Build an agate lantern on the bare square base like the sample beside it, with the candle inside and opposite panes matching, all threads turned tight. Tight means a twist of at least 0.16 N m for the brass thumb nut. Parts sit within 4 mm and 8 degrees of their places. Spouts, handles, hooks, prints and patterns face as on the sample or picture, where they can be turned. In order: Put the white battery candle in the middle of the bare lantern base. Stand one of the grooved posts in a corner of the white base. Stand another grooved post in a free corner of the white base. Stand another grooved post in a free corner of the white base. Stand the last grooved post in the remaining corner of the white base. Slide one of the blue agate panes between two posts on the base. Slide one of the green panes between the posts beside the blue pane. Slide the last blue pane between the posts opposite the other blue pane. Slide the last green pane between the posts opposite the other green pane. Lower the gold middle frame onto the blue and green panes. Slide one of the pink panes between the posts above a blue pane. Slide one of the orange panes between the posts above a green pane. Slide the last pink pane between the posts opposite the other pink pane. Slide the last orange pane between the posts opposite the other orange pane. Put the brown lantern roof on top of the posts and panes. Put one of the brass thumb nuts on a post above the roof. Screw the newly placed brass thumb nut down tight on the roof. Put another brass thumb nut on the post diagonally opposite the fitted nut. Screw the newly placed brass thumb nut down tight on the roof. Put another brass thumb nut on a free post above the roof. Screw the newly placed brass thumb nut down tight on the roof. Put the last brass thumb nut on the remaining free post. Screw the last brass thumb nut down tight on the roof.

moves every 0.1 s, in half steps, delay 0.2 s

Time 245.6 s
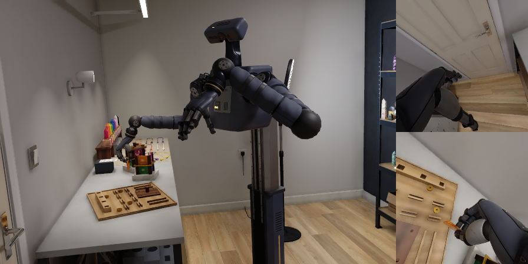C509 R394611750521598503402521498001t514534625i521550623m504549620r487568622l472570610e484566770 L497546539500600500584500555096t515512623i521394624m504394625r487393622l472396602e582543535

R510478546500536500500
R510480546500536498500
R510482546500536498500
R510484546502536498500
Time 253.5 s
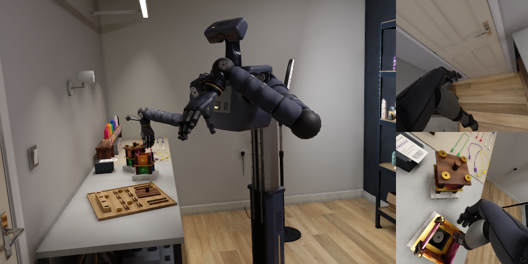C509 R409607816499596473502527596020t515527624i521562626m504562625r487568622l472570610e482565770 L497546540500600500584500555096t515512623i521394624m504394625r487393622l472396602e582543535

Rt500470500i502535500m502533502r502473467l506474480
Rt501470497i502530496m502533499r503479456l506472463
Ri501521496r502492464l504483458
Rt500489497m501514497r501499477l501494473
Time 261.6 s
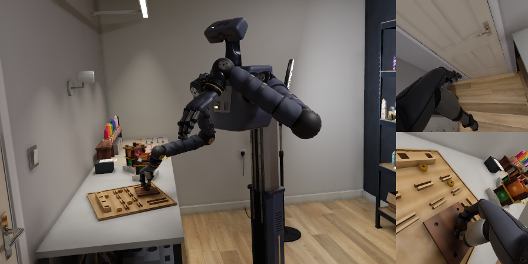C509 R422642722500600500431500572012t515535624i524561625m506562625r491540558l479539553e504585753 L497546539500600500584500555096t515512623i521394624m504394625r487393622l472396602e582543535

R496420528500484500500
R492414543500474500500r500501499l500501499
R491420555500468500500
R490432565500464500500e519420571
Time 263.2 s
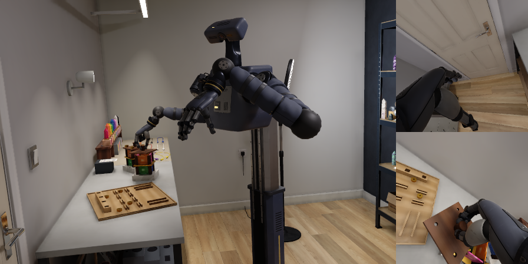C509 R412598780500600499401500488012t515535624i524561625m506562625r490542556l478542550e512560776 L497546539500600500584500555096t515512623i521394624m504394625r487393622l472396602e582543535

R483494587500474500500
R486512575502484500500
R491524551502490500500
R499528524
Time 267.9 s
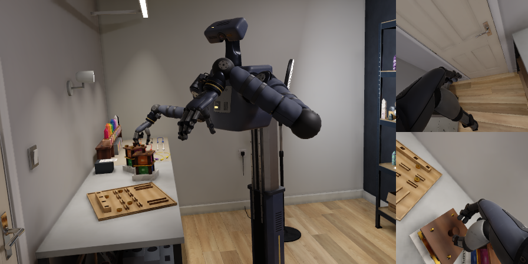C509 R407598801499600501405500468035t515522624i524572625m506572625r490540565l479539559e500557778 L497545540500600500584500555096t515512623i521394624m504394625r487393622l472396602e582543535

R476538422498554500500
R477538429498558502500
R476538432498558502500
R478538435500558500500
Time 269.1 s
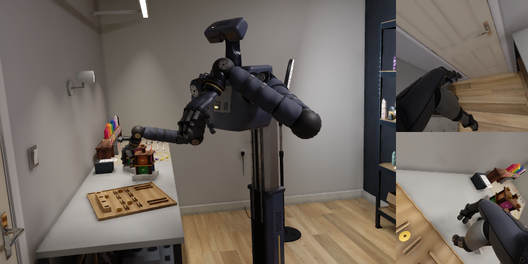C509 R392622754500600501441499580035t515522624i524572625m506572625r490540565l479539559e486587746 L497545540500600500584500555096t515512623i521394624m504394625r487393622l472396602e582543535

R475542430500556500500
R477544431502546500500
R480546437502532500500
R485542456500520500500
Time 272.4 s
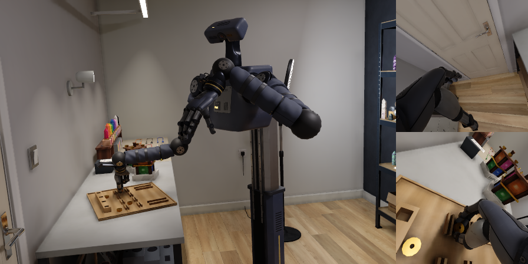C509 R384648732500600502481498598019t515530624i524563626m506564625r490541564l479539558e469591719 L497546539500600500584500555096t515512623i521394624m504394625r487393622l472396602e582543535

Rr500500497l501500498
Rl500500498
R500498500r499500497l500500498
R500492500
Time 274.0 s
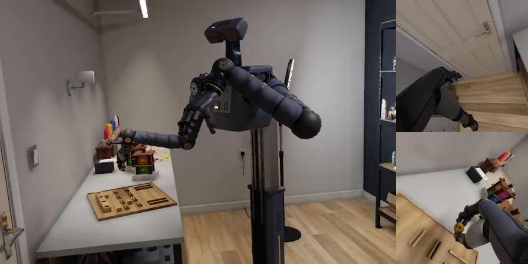C509 R387619750499600501441498581018t515531624i524563625m507563625r490542556l478542551e482586747 L497545540500600500584500555096t515512623i521394624m504394625r487393622l472396602e582543535

R515464585498446500500
R515466585498446500500
R515466587500446500500
R515466587500446500500
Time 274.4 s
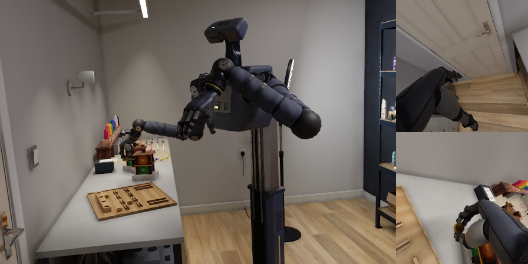C509 R390611769499600500413499549018t515531624i524563625m507563625r490542556l478542551e493575764 L497546539500600500584500555096t515512623i521394624m504394625r487393622l472396602e582543535

R515466587500446500500
R515466585500446502500
R515466585500446502500
R515470589500448500500
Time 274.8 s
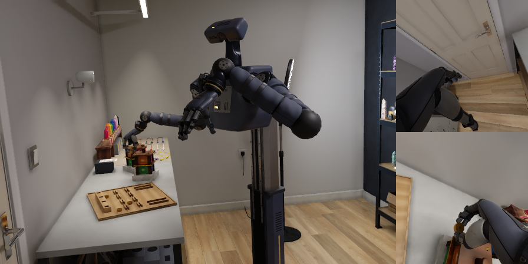C509 R394603788499600500401499511018t515531624i524563625m507563625r490542556l478542551e496563774 L497546540500600500584500555096t515512623i521394624m504394625r487393622l472396602e582543535

R515476591500454500500
R514492580500466500500
R512510564502478500500
R509522539502490500500
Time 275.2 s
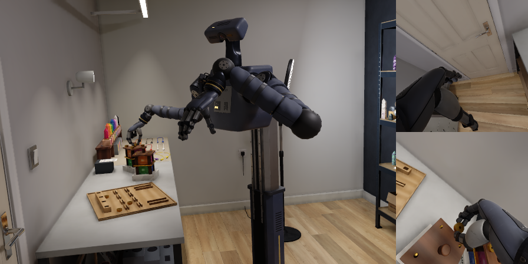C509 R397598808498600499403498475018t515531624i524563625m507563625r490542556l478542551e487554778 L497545540500600500584500555096t515512623i521394624m504394625r487393622l472396602e582543535

R506526519
R501516504
R500504500
hold
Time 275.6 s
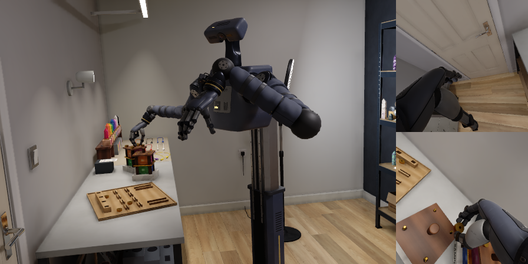C509 R398602815498600499405498468018t515531624i524563625m507563625r490542556l478542551e482552778 L497546540500600500584500555096t515512623i521394624m504394625r487393622l472396602e582543535

hold
R502510500498498500500
R502520500
R500522500498500500500
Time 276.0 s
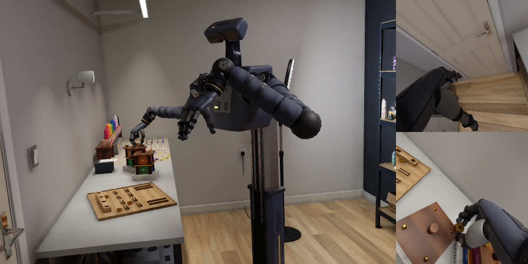C509 R398603815499600499405498468018t515531624i524563625m507563625r490542556l478542551e482552778 L497546539500600500584500555096t515512623i521394624m504394625r487393622l472396602e582543535

R502518500
R502512500
R500510500
R500508500
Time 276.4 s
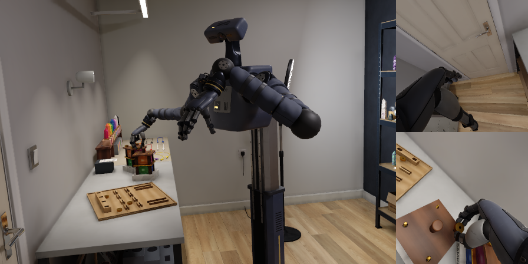C509 R399607815499600498405498468018t515531624i524563625m507563625r490542556l478542551e481553777 L497546540500600500584500555096t515512623i521394624m504394625r487393622l472396602e582543535

R500508500
R500508500
R500506500t500510497m499495498r500501500
R500504500
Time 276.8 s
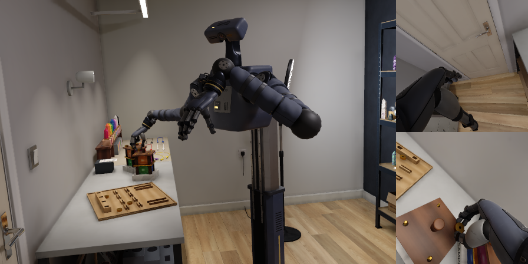C509 R398609815499600498405498468018t515531624i524563625m507563625r490542556l478542551e480554776 L497546540500600500584500555096t515512623i521394624m504394625r487393622l472396602e582543535

hold
hold
hold
R502502500500528498500
R502502500500558498500
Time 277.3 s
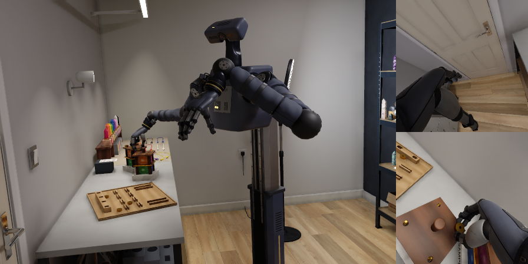C509 R398609815499600498405498468017t515531624i524563625m506563625r490543556l478542551e480554776 L497546539500600500584500555096t515512623i521394624m504394625r487393622l472396602e582543535

R504502499500574500500e563554482
R504502499500584502500e544564467
R502502500500590502500
R500502500500590500500
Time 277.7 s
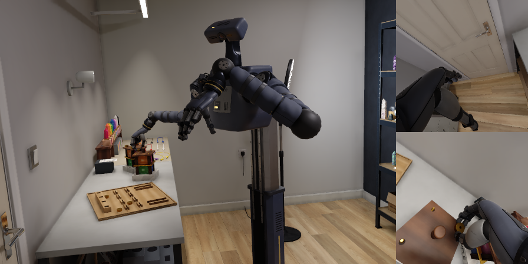C509 R399610815499600499401499511017t514531624i524563625m506563625r490543556l478542551e491564773 L497545539500600500584500555096t515512623i521394624m504394625r487393622l472396602e582543535

R500502498500592498500e488536470
R500502498500600498500
R500502498500608498500
R500502498500610498500
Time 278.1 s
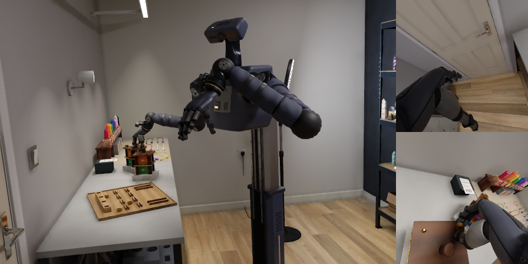C509 R399610815498600500431499572017t514531624i524563625m506563625r490543556l478542551e490572767 L497546539500600500584500555096t515512623i521394624m504394625r487393622l472396602e582543535

R500502500500612498500
R500502500500612498500
R500502500500610498500
R500500498498594498500
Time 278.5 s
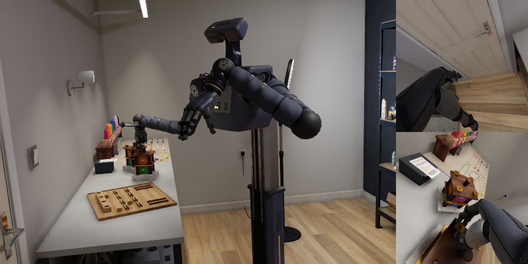C509 R399610815499600501506499600017t514531624i524562625m506563625r490543556l478542551e470572758 L497546539500600500584500555096t515512623i521394624m504394625r487393622l472396602e582543535

R500500498498572498500
R500500500500540498500
hold
hold
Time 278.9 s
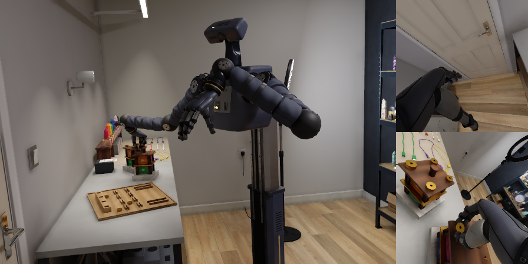C509 R399610815501600502564498577017t514531624i524562625m506563625r490543556l478542551e452561754 L497546540500600500584500555096t515512623i521394624m504394625r487393622l472396602e582543535

hold
R500500500498496500500t502508498i499496499m500497499
R500500500498494500500t501503500i500499500m500499500
R500500500500494500500t500499500i500501500m500501500
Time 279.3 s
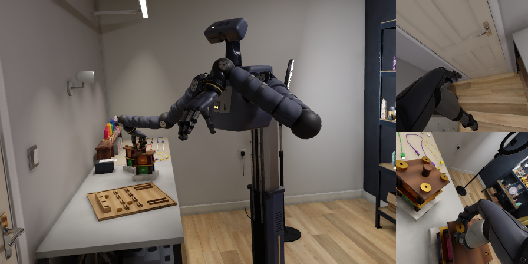C509 R399610815501600502565498576017t514531624i524562625m506563625r490543556l478542551e452561754 L497546540500600500584500555096t515512623i521394624m504394625r487393622l472396602e582543535

R500500500500494500500t500498500i500502500m500502500
R500502500498492500500t500497500i500503500m500503500
R500502500498490500500t500496500i500504500m500504500
R500500500500476502500m500503500
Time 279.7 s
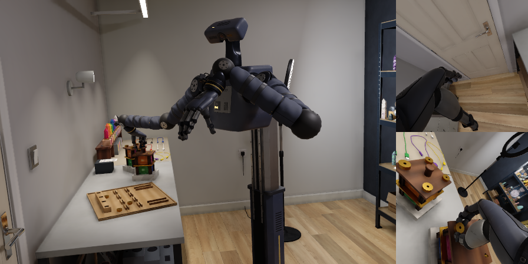C509 R399609815501600501561498579021t514529624i524564625m506565625r490543556l478542551e454562754 L497546539500600500584500555096t515512623i521394624m504394625r487393622l472396602e582543535

R502500500502458502500i500503500r500498503l501498502e555536515
R502500498500428500500t501499500m500501500r500497504l500499503
R502500498500402500500t501499500m501501500r500498507l501498506
R504498501500392500500i500501500l500499503
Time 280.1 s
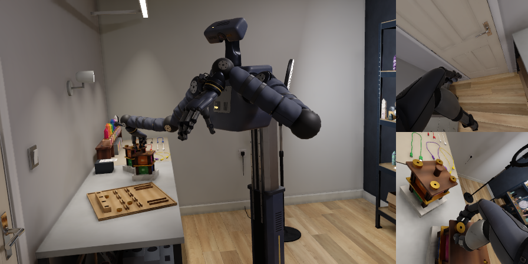C509 R399610815500600501540499592028t514525624i524568625m506568625r490542558l478541552e465569757 L497546539501600500584500555096t515512623i521394624m504394625r487393622l472396602e582542535

R502498502500390500500r500500504l501498503e602514537
R500500502500388502500r500500502l500499503
R500500500500390502500r500500502
R500498502500398502500r500500502
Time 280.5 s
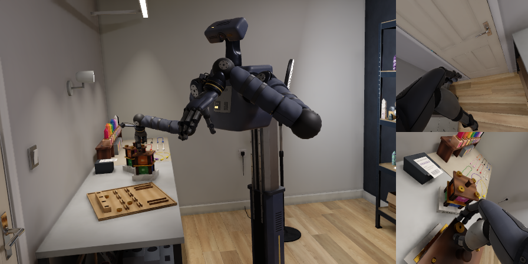C509 R399610815500600501460499592030t515525624i524569625m507569625r490540564l479539557e487573765 L497546539500600500584500555096t515512623i521394624m504394625r487393622l472396602e582543535

R502500502498404502500
R500498502498408502500
R498498502500410502500
R498500502500414502500
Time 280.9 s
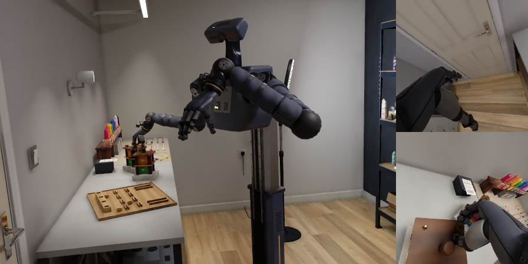C509 R400610815500600501407500538030t515525624i524569625m507569625r490540566l478539559e493566772 L497545539500600500584500555096t515512623i521394624m504394625r487393622l472396602e581543535

R498500502500422500500
R498498502500434500500
R500498500500462500500
hold
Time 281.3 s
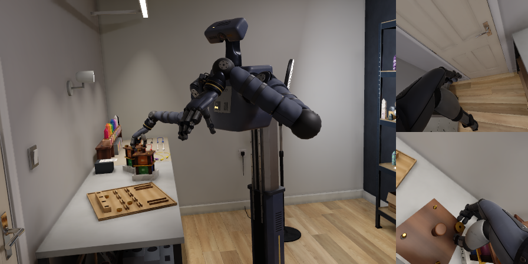C509 R399610815499600500403499477030t515525624i524569625m507569625r490540566l478539559e482557776 L497545540500600500584500555096t515512623i521394624m504394625r487393622l472396602e582543535

hold
hold
hold
R500502500500500502500t500504500i500495500m500496500
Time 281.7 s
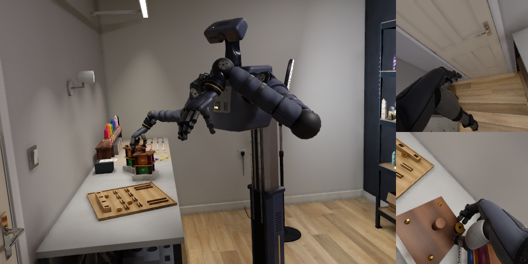C509 R399609815499600500406499467030t515525624i524569625m507569625r490540566l478539559e481556776 L497546539500600500584500555096t515512623i521394624m504394625r487393622l472396602e582543535

hold
Rt500504500i500495500m500496500
Rt500504500i500497500m500496500
Rm500499500
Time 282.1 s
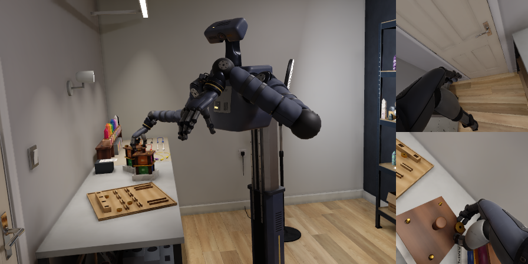C509 R399610815498600500406498467023t515528624i524565625m507566625r490540566l478539559e481556775 L497546540500600500584500555096t515512623i521394624m504394625r487393622l472396602e581543535

R500500500500504500500t501507498i499496499m500497499r500500498l501501499
R500500500500528500500t501510497i499495498m499496498r500500497l501501497
R500500498500556500500
R502500498500574500500t501507499i499496499r500500497e551554476
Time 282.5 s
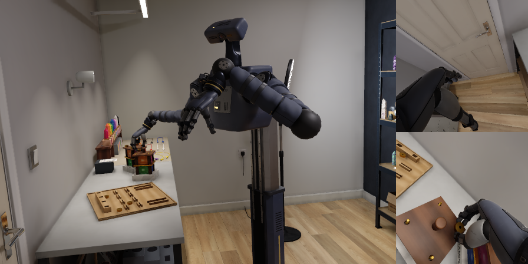C509 R399610815498600500403498476019t515530624i524563625m506564625r490540564l479539558e484558775 L497546540500600500584500555096t515512623i521394624m504394625r487393622l472396602e581543535

R502500498500584500500m500496499r500500497l500500498
R500500498500590500500t501508498i499495499m500495499l500500498e526544471
R500500498500592500500t501509498r500500497l500501498
R500500500500594500500t501510497l500501498
